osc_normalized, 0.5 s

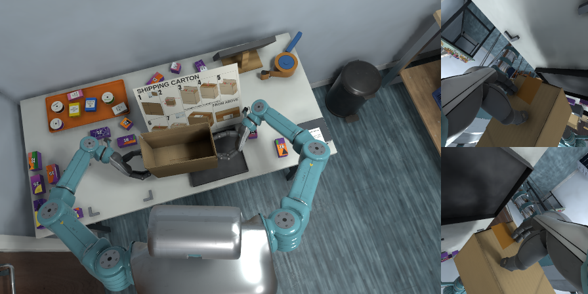R 422 -120 976, -1 100 0, -87 -1 -50, 51, tips 15 13 125, 21 80 125, 4 80 125. L 419 155 976, 1 -100 0, 87 1 50, 52, tips 15 -14 124, 21 -81 125, 4 -81 125. Base. Camera 36 -61 2226, 29 -5 -96, -21 -98 -1

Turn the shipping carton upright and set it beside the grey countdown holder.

[0.000, 0.000, 0.000, 0.000, 0.000, 0.000, -0.14, 0.003, -0.005, -0.007, 0.000, 0.000, 0.000, 0.004, 0.006, 0.001, 0.000, 0.000, 0.000, 0.000, 0.000, 0.000, -0.14, 0.005, 0.006, 0.005, 0.000, 0.000, 0.000, 0.000, 0.000, 0.000, -0.014, 0.236, -0.006]
